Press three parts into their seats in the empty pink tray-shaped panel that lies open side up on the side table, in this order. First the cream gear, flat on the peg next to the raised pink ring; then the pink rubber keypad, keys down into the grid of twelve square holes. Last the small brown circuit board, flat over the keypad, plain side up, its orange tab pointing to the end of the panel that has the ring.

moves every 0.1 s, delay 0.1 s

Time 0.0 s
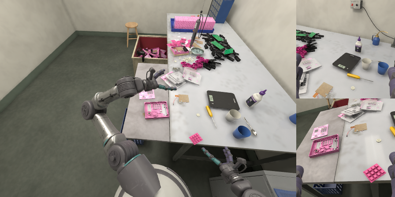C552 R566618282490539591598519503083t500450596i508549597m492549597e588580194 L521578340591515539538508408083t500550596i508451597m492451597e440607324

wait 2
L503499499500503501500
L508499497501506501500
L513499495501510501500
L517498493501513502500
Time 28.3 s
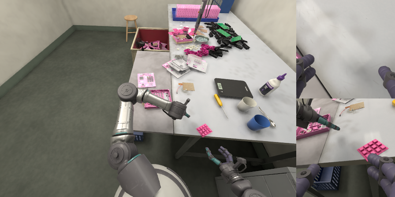C553 R565625275489539591598519504044t500469597i508524597m492524597e587587187 L553640325547577542559508420063t500539596i508464596m492464597e484603328

Rt500508500i500495500m500495500 L545504466505521495500t500478498i500518499m500517499e537505494
Rt500508500 L539507471504515496500t500501500i500500501m500501500
Rt500505499 L530509478502508497500t500506500i500494500m500494500
Rt500502499i500498499m500498499 L521510484m500490500
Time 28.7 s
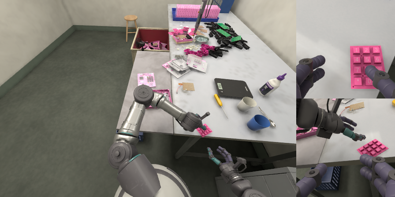C553 R565625275489539591598519504030t500477597i508519597m492519597e587587187 L572643311563571532536510407043t500527596i508473597m492473597e499605325

Rt500503500i500500499m500500499 L511507492
L503502498
hold
Rt500501500
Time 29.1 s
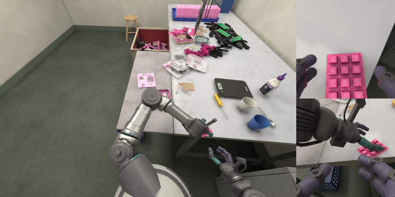C553 R565625275489539591598519504026t500481596i508518596m492518596e587587187 L576645308564570531535510407059t500536596i508465597m492465597e502606323

hold
L500500500
L500505500
L499514501
L499518502500500501500
L500517501
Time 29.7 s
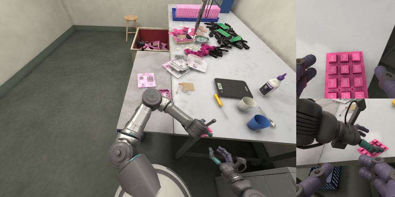C553 R565625275489539591598519504026t500481596i508519596m492519596e587587187 L576649308564570531535510407059t500536596i508465597m492465597e503608324

L500511500
hold
L499501500
hold
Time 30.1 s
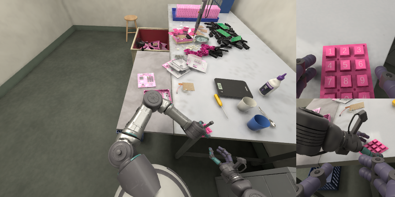C553 R565625275489539591598519504026t500481596i508519596m492519596e587587187 L576653308563571531535510407060t500536596i508465597m492465597e503610324

hold
Lt500495500i500504500m500504500
Lt500491500i500507500m500507500
Lt500498500i500510500m500511500
Lt500497500i500501500m500501500
Lt500492500i500502500m500502500
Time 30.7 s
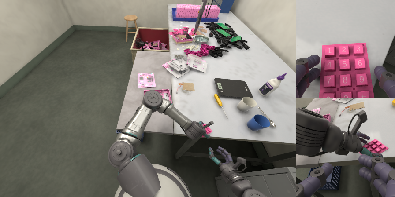C553 R565625275489539591598519504026t500481596i508519596m492519596e587587187 L576653308563571531535510407052t500535596i508472597m492472597e503610324

Lt500491500i500501500m500501500
hold
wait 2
L500497501
L500493501
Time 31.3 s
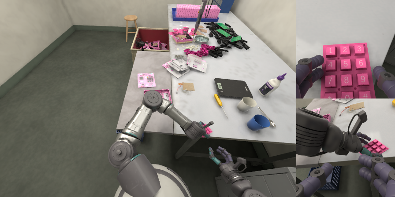C553 R565625275489539591598519504026t500481596i508519596m492519596e587587187 L576653308563571531535510407048t500532596i508473597m492473597e503610324

L500490500t500489500i500505500m500506500
L500488500t500490499i500508499m500508499
L500487500t500499500i500501500m500501500
L500487500t500499500i500502500m500501500
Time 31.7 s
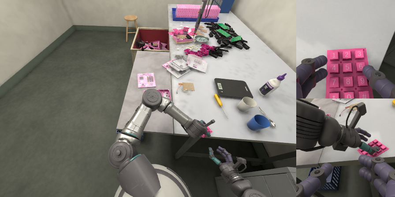C553 R565625275489539591598519504026t500481596i508519596m492519596e587587187 L576648308563571531535510407032t500521596i508478596m492478596e502607324

Lt500502500
L500498500i500501500
hold
L500499500t500504500i500496500m500496500
L500497500t500507500i500492500m500493500
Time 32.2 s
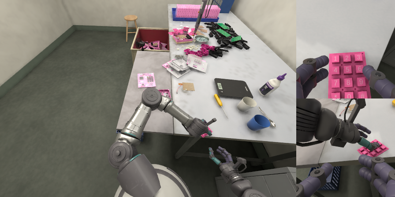C553 R565625275489539591598519504026t500481596i508519596m492519596e587587187 L576646308563571531535510407034t500523596i508478597m492477597e502606323

L499496500t500510500i500489500m500490500
L499497500499500500500t500510500i500490500m500490500
L500499500i500493500
hold
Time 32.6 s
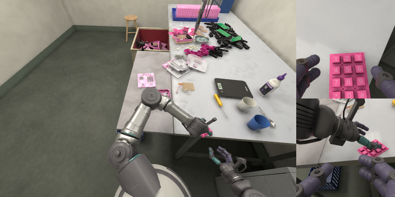C553 R565625275489539591598519504026t500481596i508519596m492519596e587587187 L576645308563571531535509407054t500533596i508467597m492468597e502605323

hold
L500510498501499500500
L501519497
L501519499
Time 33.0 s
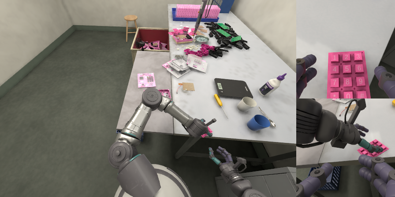C553 R565625275489539591598519504026t500481596i508519596m492519596e587587187 L576648308563571532536510407059t500536596i508465597m492465597e503606323

L500515500
L499508499
hold
L500500500
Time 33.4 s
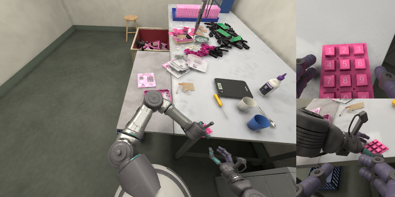C553 R565625275489539591598519504026t500481596i508519596m492519596e587587187 L576653308563571532536510407059t500536596i508465597m492465597e504609323

hold
Lt500496500i500502500m500502500
Lt500492500i500505500m500506500
Lt500489500i500509500m500509500
Lt500500501i500511500m500511500
Lt500497500i500501500m500501500
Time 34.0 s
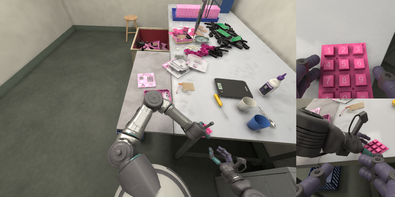C553 R565625275489539591598519504026t500481596i508519596m492519596e587587187 L576653307563571532535510407050t500533596i508472597m492472597e504609323

Lt500493500i500501500m500502500
hold
Lt500492500
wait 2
L500497501
L500493501
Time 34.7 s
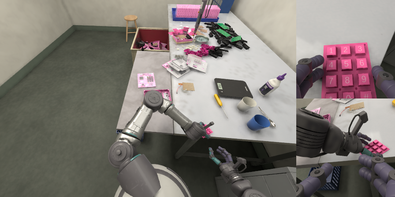C553 R565625275489539591598519504026t500481596i508519596m492519596e587587187 L576653308563571532536510407046t500531596i508473597m492473597e504609323

L500490501t500490499i500505500m500506500
L500488500t500491498i500508499m500508499
L500487500t500499500i500501500m500501500
L500489500t500500501i500502500m500501500
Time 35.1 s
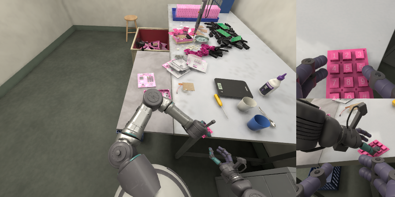C553 R565625275489539591598519504026t500481596i508519596m492519596e587587187 L576648308563571532536510407031t500521595i508478596m492479596e503606323

L500494500t500502501
Li500501500
hold
L500499500t500503500i500497500m500498500
L500497500t500506500i500494500m500494500
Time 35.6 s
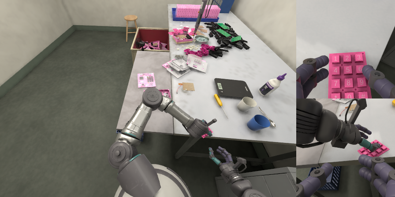C553 R565625275489539591598519504026t500481596i508519596m492519596e587587187 L576646308563571532536510407034t500523596i508478597m492478596e503605323

L499496499t500509500i500491500m500491500
L499497499t500511500i500489500m500488500
Lm500491500
hold
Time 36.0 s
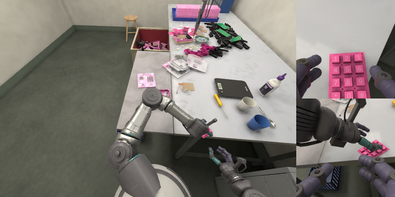C553 R565625275489539591598519504026t500481596i508519596m492519596e587587187 L576645307563571532536510407055t500534596i508467597m492467597e503605323

hold
L501509500500500499500
L501518499500499499500
L500519499
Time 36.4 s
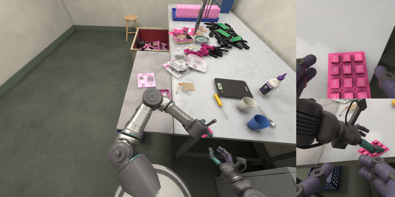C553 R565625275489539591598519504026t500481596i508519596m492519596e587587187 L576649307563570532536510407059t500536596i508465597m492465597e504607323

L500514499
L500507499
hold
hold
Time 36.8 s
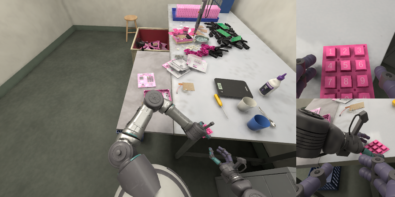C553 R565625275489539591598519504026t500481596i508519596m492519596e587587187 L576653307563570532537510407059t500536596i508465597m492465597e504609323

L500500500
Lt500497500i500502500m500502500
Lt500493500i500505500m500506500
Lt500490500i500509500m500509500
Lt500490500i500511500m500511500
Lt500498500i500501500m500501500
Lt500494500i500501500m500501500
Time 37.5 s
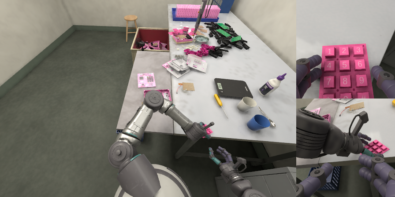C553 R565625275489539591598519504026t500481596i508519596m492519596e587587187 L576653307563570532536510407048t500532596i508472597m492472597e504609323

hold
Lm500501500
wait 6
L500497501
L500493501
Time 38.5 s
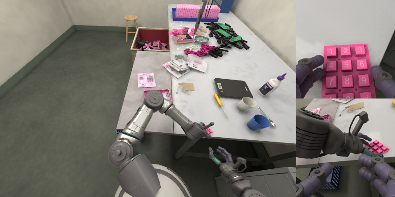C553 R565625275489539591598519504026t500481596i508519596m492519596e587587187 L576653307563570532536510407047t500531596i508473597m492473597e504609323

L500490500t500491499i500507500m500506500
L499488499t500491498i500509499m500508499
L500487500t500498500i500502500m500502500
L500489500t500501500i500501500m500501500
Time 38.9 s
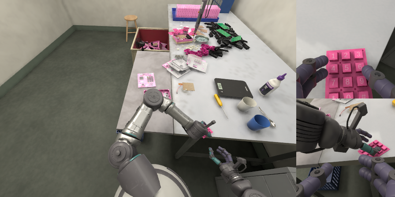C553 R565625275489539591598519504026t500481596i508519596m492519596e587587187 L576648307563570532536510407031t500521595i508479596m492478596e504606323

L500494500
hold
Li500499500m500499500
L500498500t500504500i500495500m500495500
L500496500t500508500i500492500m500492500
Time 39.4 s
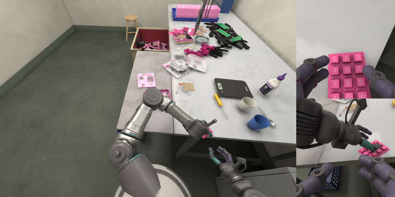C553 R565625275489539591598519504026t500481596i508519596m492519596e587587187 L576646307563570532537510407034t500523596i508478597m492478597e503605323

L500496500t500511500i500489500m500489500
Lt500510500i500490500m500490500
hold
hold
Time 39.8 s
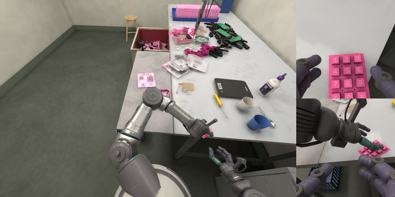C553 R565625275489539591598519504026t500481596i508519596m492519596e587587187 L576645307563570532537510407053t500533596i508468597m492468597e503604323

L499509499500499500500
L499518498500498500500
L500519499
L500514500
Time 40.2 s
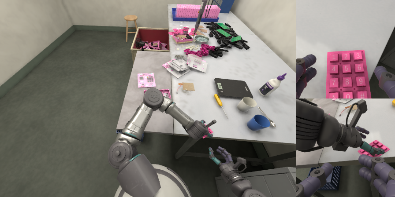C553 R565625275489539591598519504026t500481596i508519596m492519596e587587187 L576649307563570533538510408059t500536596i508465597m492465597e504606322

L500508499
hold
hold
hold
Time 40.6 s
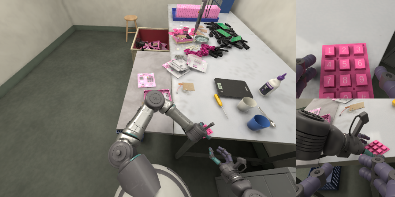C553 R565625275489539591598519504026t500481596i508519596m492519596e587587187 L576653307563570534538510408060t500536596i508465597m492465597e505608322

Lt500494500i500504500m500504500
Lt500490500i500507500m500507500
Lt500488500i500510500m500510500
Lt500499500i500501500m500501500
Lt500497500i500502500m500502500
Lt500495500i500501500m500502500
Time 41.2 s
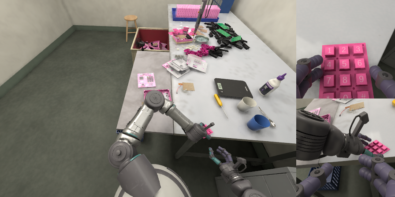C553 R565625275489539591598519504026t500481596i508519596m492519596e587587187 L576653307563570533538510408047t500530596i508472597m492472597e505608322

hold
Lm500502500
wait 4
L500497501
L500493501
L500490500t500491498i500507499m500507499
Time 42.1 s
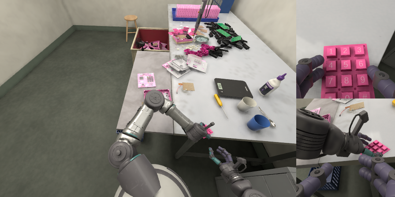C553 R565625275489539591598519504026t500481596i508519596m492519596e587587187 L576652307563570534538510408042t500527596i508473597m492473597e505608322

L499488500t500491498i500509499m500508499
L500487500t500498500i500502500m500502500
L500489500i500500501m500500501
hold
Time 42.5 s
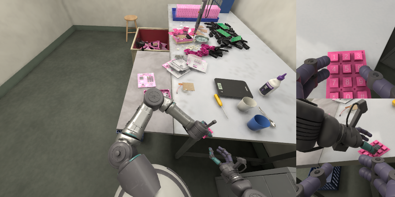C553 R565625275489539591598519504026t500481596i508519596m492519596e587587187 L576647307563570534538510408030t500520595i508479596m492478596e504605322

hold
L500497500t500502500
L500495500t500505501i500496500m500496500
L500496500t500508501i500493500m500492500
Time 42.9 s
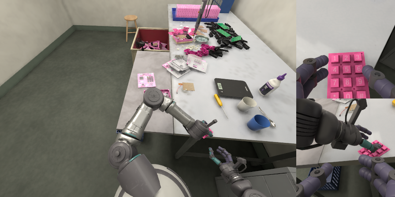C553 R565625275489539591598519504026t500481596i508519596m492519596e587587187 L576645307563570534538510408035t500524596i508477597m492477597e504604322

Lt500511500i500489500m500489500
Lt500510500i500490500m500490500
hold
hold
